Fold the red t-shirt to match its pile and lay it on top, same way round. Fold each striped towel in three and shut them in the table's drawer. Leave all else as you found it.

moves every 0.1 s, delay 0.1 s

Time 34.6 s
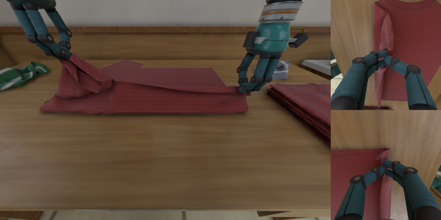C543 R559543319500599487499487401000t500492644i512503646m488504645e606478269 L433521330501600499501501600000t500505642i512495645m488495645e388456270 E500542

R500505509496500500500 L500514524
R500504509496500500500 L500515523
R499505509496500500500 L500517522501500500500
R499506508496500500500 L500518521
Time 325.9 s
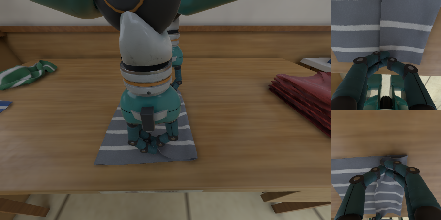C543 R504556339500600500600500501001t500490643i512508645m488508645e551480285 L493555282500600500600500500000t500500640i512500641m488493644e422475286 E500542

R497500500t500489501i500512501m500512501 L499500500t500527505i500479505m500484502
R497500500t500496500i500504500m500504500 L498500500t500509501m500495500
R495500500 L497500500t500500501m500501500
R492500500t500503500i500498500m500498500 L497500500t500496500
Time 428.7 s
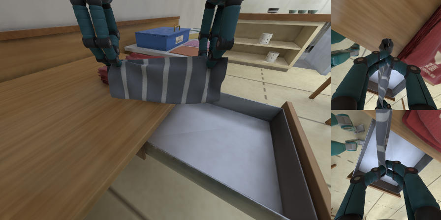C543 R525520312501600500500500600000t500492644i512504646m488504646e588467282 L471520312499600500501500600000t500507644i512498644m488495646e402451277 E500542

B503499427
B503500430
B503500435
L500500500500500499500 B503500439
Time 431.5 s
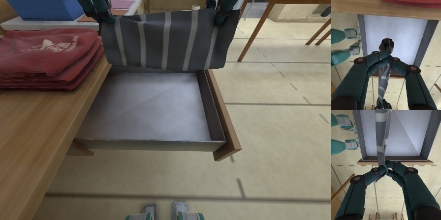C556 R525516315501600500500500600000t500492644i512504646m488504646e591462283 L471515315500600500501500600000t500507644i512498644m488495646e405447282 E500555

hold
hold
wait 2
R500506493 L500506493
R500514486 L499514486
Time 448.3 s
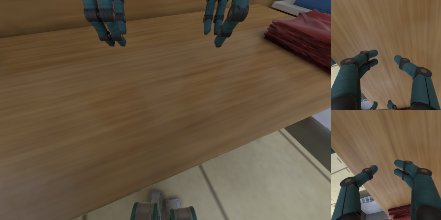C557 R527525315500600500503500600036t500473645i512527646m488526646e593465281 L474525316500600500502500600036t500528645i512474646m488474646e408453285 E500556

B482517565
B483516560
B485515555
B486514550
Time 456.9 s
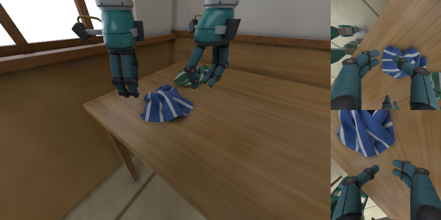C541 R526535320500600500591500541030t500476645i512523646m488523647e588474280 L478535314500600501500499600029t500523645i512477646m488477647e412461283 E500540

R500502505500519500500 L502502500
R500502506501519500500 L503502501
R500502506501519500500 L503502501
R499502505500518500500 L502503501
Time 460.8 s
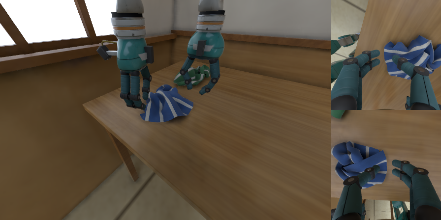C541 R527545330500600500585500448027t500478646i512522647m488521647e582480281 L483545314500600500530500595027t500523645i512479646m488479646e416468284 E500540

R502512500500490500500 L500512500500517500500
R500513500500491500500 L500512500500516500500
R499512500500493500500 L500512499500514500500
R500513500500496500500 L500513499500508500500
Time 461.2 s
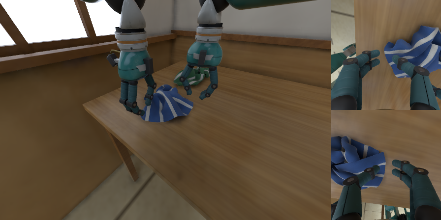C541 R527550330500600500592500461027t500477645i512522647m488521646e582482281 L483550314500600500553500585027t500523645i512479646m488479646e417471285 E500540

R500513500 L500512500
R500513500 L501511500
R500512500 L500511500
R500511500 L500511500
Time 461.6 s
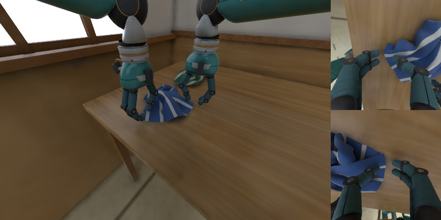C541 R527555330500600500593500464027t500477645i512522647m488521646e581485280 L483555314500600500559500581027t500523645i512479646m488479646e418474285 E500540

R500509500 L500509500
R500505500 L500505500
hold
hold
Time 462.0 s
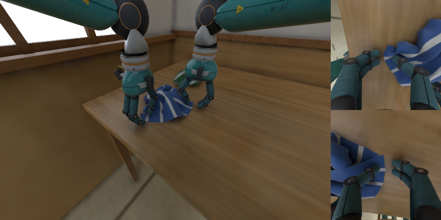C541 R528559330500600500593500464027t500477645i512522647m488521646e580487280 L483559314500600500559500581027t500523645i512479646m488479646e419476284 E500540

hold
R500501500 L500501500
R500502500 L500502500
R500503500 L500503500
R500503500 L500503500
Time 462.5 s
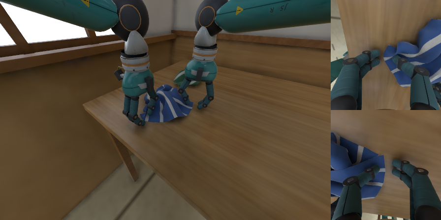C541 R528560330500600500593500464027t500477645i512522647m488521646e580487280 L483559314500600500559500581027t500523645i512479646m488479646e419476284 E500540

R500503500 L500502500
R500503500 L500503500
R500503500 Lt500500501
Li500500501
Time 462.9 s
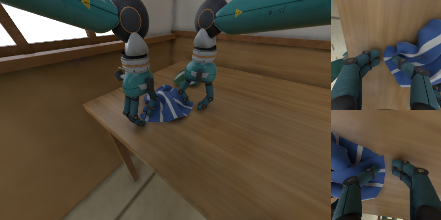C541 R528561330500600500593500464027t500478645i512522647m488521646e580488280 L483560314500600500559500581027t500523645i512479646m488479646e419476284 E500540

Lt500499500i500501500m500501500
Lt500495499i500504499m500504499
Lt500494498i500505499m500505499
Ri500499499 Lt500496499i500504499m500504499
Rt500499501 Li500502500
Lt500501501m500500501
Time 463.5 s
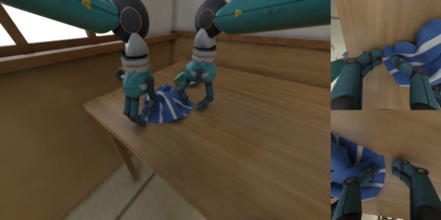C541 R527560330500600500593500464027t500478645i512522647m488521646e580488280 L483560314500600500559500581019t500518644i512482645m488482645e419477284 E500540

Li500500501
Rt500503501i500497501m500496500 Lt500500501i500501500m500501500
Rt500504500m500495500 Lt500491497i500508498m500507498
Rt500505500i500496500 L500501500t500482492i500515495m500515495
Rt500505500i500495500m500495500 Lt500476488i500519492m500519492
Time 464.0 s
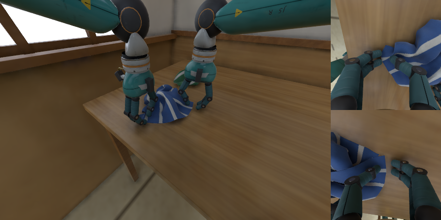C541 R527560330500600500593501464021t500480646i512519647m488518646e580488280 L483560314500600500559500581011t500514643i512485645m488486645e419476284 E500540

Rt500505500i500495500m500495500 L500501500t500482491i500516494m500516494
R502502500t500505500i500495500m500495500 Li500513495
Rt500505500i500495500m500495500 Lt500485492
R501502500t500504500i500495500m500495500 L500502500t500484492i500513495m500515494
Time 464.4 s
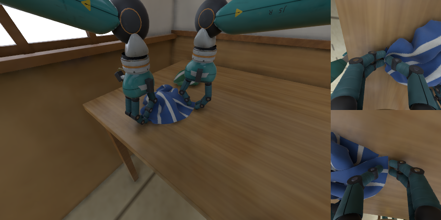C541 R527560330500600500593500464010t500486645i512514647m488513647e580488280 L483560314500600500559500581000t500507641i512492643m488491644e419477284 E500540

Rt500504500i500495500m500495500
Rt500504500i500495500m500495500
Rt500504500i500495500m500495500 L500503500t500483491i500514494m500516493
Rt500504500i500495500m500495500
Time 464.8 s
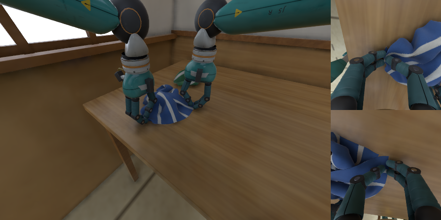C541 R527560330500600500593500464000t500491645i512508647m488508647e580488280 L483560314500600500559500581000t500507641i512492644m488490644e419477284 E500540

R501503500t500504501i500495500m500495500
Rt500504501i500494500m500494500 L500502500
Rt500501499i500498499m500498499
Rt500512494i500490496m500489495 L500503500m500517493
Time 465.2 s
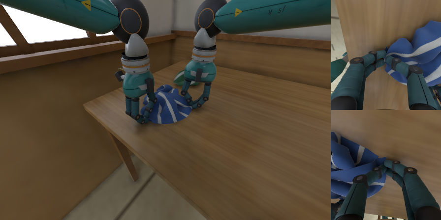C541 R527560331500600500593500464000t500493646i512504647m488505648e580488280 L483560314500600500559500581000t500507641i512493644m488490644e419477284 E500540

R502503500t500522488i500483491m500481490
R501502500500500500500t500528483i500478488m500476487
Rt500523486i500481489m500480489 L500502500
R500501500t500521486
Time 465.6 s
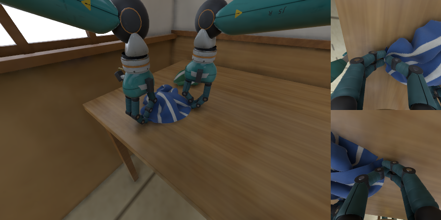C541 R528561330500600500593500464000t500500643i512499645m488498645e580488280 L483560314500600500559500581000t500507641i512493644m488491645e419477284 E500540

R500502500 Li500514493
hold
L500502499t500482490
hold
L500502500
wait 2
R500497500 L500497500
R500491500 L500490500
R500483501 L500483500
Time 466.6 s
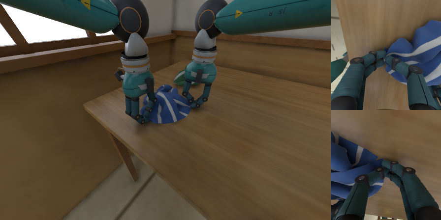C541 R528561330500600500593500464000t500501643i512499645m488497644e580488280 L483560314500600500559500581000t500507642i512493644m488491645e419476284 E500540

R500479500 L500480500
R500479500 L500479500499500500500
R501480499 L500480500i500514493
R500482500t500494502i500505501m500507502 L500482500
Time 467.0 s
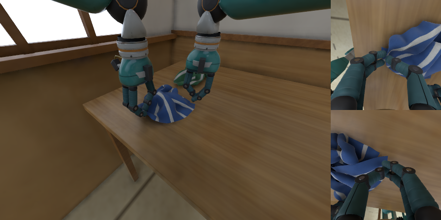C541 R527552330500600501593500464000t500501643i512499645m488497644e582483281 L483551314500600500559500581000t500507642i512493644m488490645e417472285 E500540

R500487500 L499487500
R500493500t500495502i500504501 L500493500
Rt500503498i500496498m500499499
Ri500496498m500499499
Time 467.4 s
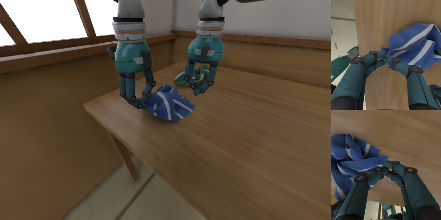C541 R528546330500600500593500464000t500499643i512503646m488500645e582480281 L483545314500600500559500581000t500507642i512493644m488490645e416468285 E500540

Rt500498501i500499500m500502501 L500500500
Rt500496501i500501500m500504501
Rt500496501
Rt500496501i500501500m500505501
Rt500496501
R500501499t500491502i500506502m500509503
R499501498499501500500t500480503i500516502m500520504
R498502498t500475502i500522501m500527503
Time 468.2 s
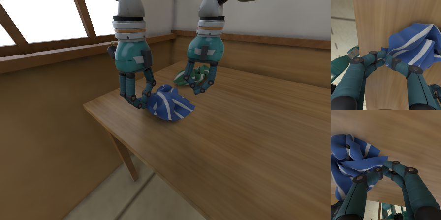C541 R527546330500600500593500464000t500498642i512503646m488501645e582480281 L483545314500600499559500581000t500507642i512493644m488490645e417468285 E500540

R498503498500502500500t500478501i500520500m500523501
R498504497500502499500t500488500m500512499
R499504497500503500500t500495501i500506500
R498505498500503500500t500499501i500501500m500501500
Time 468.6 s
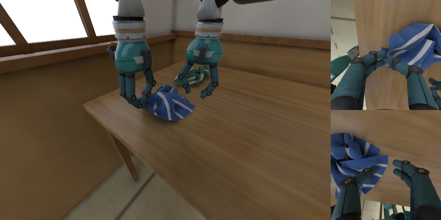C541 R527547329500600500592500462035t500473644i512525647m488526647e582481281 L483545314500600499559500581000t500507642i512493644m488490645e417468285 E500540

R499506498500503500500t500501501
R498508498500502500500m500499500
R499508498500502500500
R499509499500503500500t500501500
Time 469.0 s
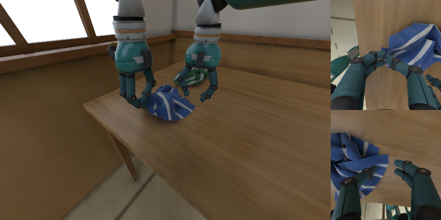C541 R526550328500600500591500458037t500472645i512526647m488527647e582482281 L483545314500600499559500581000t500507642i512493644m488490645e417468285 E500540

R500509499
R500509499500501500500t500501500i500499500m500499500
R500510500
R500511500
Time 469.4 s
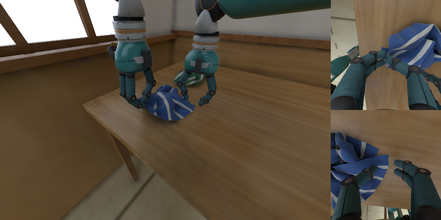C541 R526553328500600500589500455036t500473645i512526647m488526647e581484280 L483545314500600499559500581000t500507642i512493644m488490645e417468285 E500540

R500511500
R500510500
R500509500
R500506500
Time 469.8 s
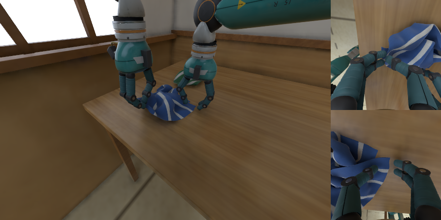C541 R526558328500600500589500455035t500474645i512525647m488526647e580487280 L483545314500600499559500581000t500507642i512493644m488490645e417468285 E500540

hold
hold
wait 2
R499501500
R500503500
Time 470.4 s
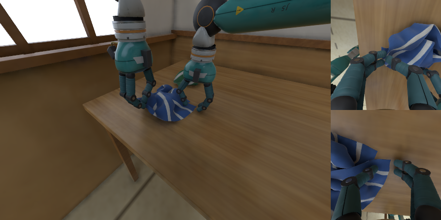C541 R526560328500600500589500455035t500474645i512525647m488526647e580487280 L483545314500600499559500581000t500507642i512493644m488490645e417468285 E500540

R500504500
R500503500
R500503500
R500504500
hold
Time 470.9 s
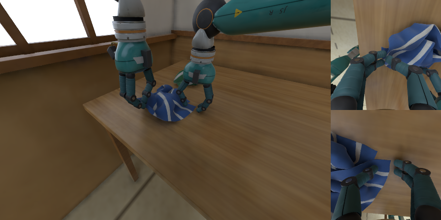C541 R526561328500600500589500455035t500474645i512525647m488526647e580488280 L483545314500600499559500581000t500507642i512493644m488490645e417469285 E500540

R500503500m500499500
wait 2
Rt500503500i500496500m500496500
Rt500505500i500495500m500495500
R500502500
Rt500505500i500495500m500495500
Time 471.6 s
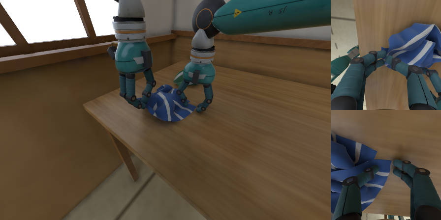C541 R526560328501600500589499455029t500477645i512523647m488523647e580488280 L483545314500600499559500581000t500507642i512493644m488490645e417469285 E500540

Rt500505500i500495500m500495500
R500503500t500505500i500495500m500495500
Rt500505500i500495500m500495500
Rt500505500i500495500m500495500
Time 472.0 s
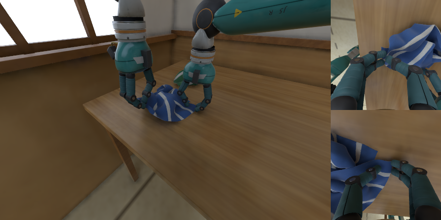C541 R526560328500600500589500455020t500482646i512518647m488518647e580488280 L483545314500600499559500581000t500507642i512493644m488490645e417469285 E500540

Rt500505500i500495500m500495500
Rt500505500i500495500m500495500
Rt500505500i500495500m500495500
Rt500505500i500495500m500495500
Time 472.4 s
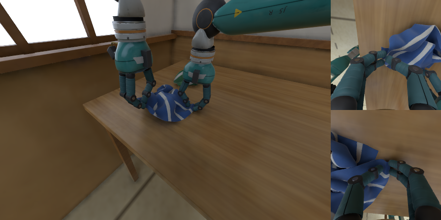C541 R525560328500600500589500455010t500486646i512513647m488513647e580488280 L483545314500600499559500581000t500507642i512493644m488490645e417468285 E500540

Rt500506500i500495500m500495500
Rt500506500i500495500m500495500
Rt500506500i500495500m500495500
Rt500506500i500495500m500494500
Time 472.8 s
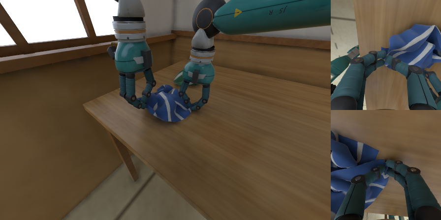C541 R525560328500600500589501455000t500491646i512508647m488508647e580488280 L483545314500600499559500581000t500507642i512493644m488490645e417469285 E500540

Rt500506500i500494500m500494500
Rt500507499i500494499m500493499
Rt500512494i500491496m500490496
R502504499t500523487i500483491m500482491
Rt500532480i500476487m500475486
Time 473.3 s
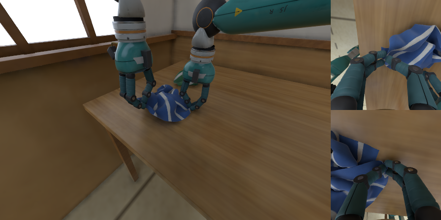C541 R525560328500600500589501455000t500492647i512505648m488506648e580488280 L483545314500600499559500581000t500507642i512493644m488490645e417469285 E500540

R502503499t500531481i500477487
hold
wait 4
R501496500
R501491499
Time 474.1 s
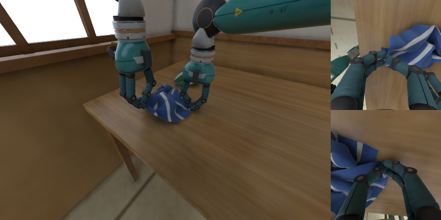C541 R525560328500600500589500455000t500494646i512504647m488505648e580488280 L483545314500600499559500581000t500507642i512493644m488490645e417468285 E500540

R501485500
R501481500
R500479500499501499500
R500479500
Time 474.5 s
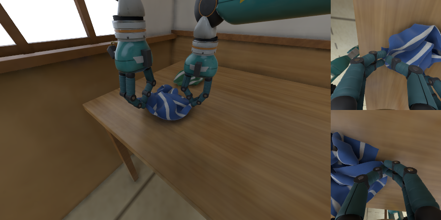C541 R526554328500600500589500455000t500495646i512504647m488505648e581485280 L483545314500600500559500581000t500507642i512493644m488490645e416468285 E500540

R500482500
R500487500
R500493500
hold
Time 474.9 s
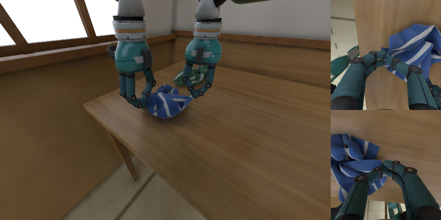C541 R526547328501600499589499454000t500495646i512504647m488505648e582481281 L483545314500600499559500581000t500507642i512493644m488490645e417468285 E500540

hold
hold
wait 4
R501496499501503501500 L499495500501499500500
R501491498501506501500 L499489501502497499500
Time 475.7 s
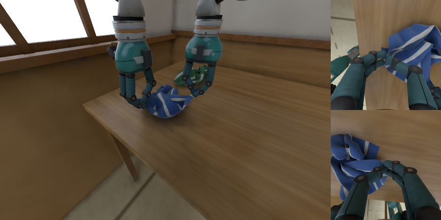C541 R526546328501600499589499454000t500495646i512504647m488505648e582480281 L483545314500600499559500581000t500507642i512493644m488490645e417468285 E500540

R502487498502508501500 L498485502503495499500
R501485498502509502500 L498485501503494499500
R502483498503511502500 L497483501503494499500
R503481497503512502500 L498481501503494499500
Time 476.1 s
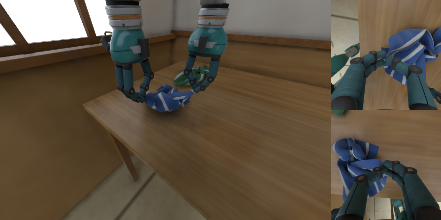C541 R526541327499600502583502445000t500495646i512504647m488504648e585478280 L482540314501600503553496585000t500507642i512493644m488490645e414465284 E500540

R503478497503513502500 L497479502503493499500
R502476497503515502500 L497476502504492499500
R502474497504516502500 L496474503504491499500
R502472497504516503500 L496473502504491499500
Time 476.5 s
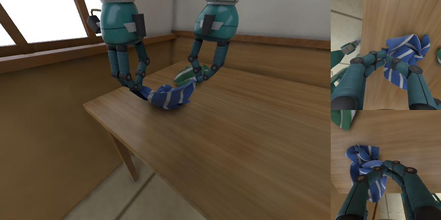C541 R527531326497600508571508430000t500495646i512504647m488504648e589474279 L481530315503600509544491589000t500507642i512493644m488491645e411460283 E500540

R502470497504517503500 L496470502505490499500
R501469497504517503500 L496469503505490499500m500517492
R500468497504516502500 L496468503504491499500
R500467498504515502500 L496467503504492499500
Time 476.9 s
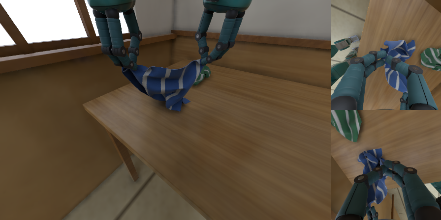C541 R528518325495599516551516415000t500495646i512504647m488504647e593469278 L479518316503599517531483594000t500507642i512493644m488491645e408453281 E500540

R500466498503513502500 L496465504504493499500
R499464498503511502500 L496464504503494499500
R499465498503510501500 L496465504502495499500
R499465498502510501500 L496465504503495499500e499480494
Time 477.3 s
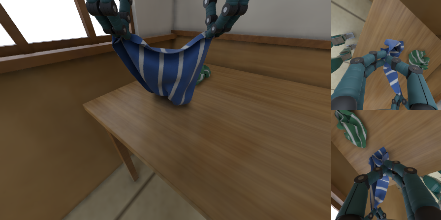C541 R527503324496598522533522408000t500495646i512504647m488504647e594461278 L478503318502598522520478595000t500507642i512493644m488491645e406445279 E500540

R499466498502510501500 L496466504503495500500e500480494
R500466498502509501500 L496466505502495500500e501482494
R500467498502509501500 L497467505502495499500m500517492
R499469499502508501500e497473496 L498469504502495499500
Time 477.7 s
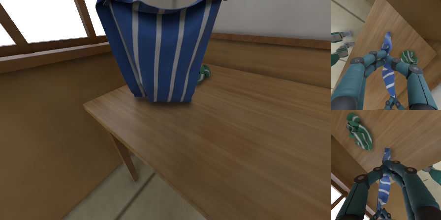C541 R527488324498597526519526405000t500496646i512504647m488504647e592453278 L476488320502597526513474596000t500507642i512493644m488491645e406437276 E500540

R498472498502508501500t500528482e497473496 L498471504502496500500
R499472498502507501500e497474495 L498472504502496500500
R499476499501506501500e497477495 L498476503502496500500
R499477499502506501500e496480495 L498477503502497499500
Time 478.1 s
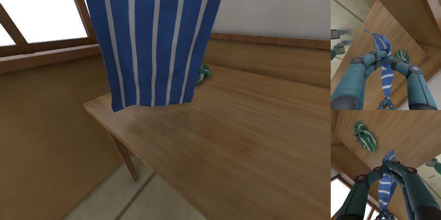C541 R526476323499596529507529404000t500496646i512504647m488504647e591443276 L475475322501596529506471596000t500507642i512493644m488491645e407432274 E500540

R499482499501505500500 L498481503502497499500
R499484499501504500500 L499484503
R500492500 L499492501
hold
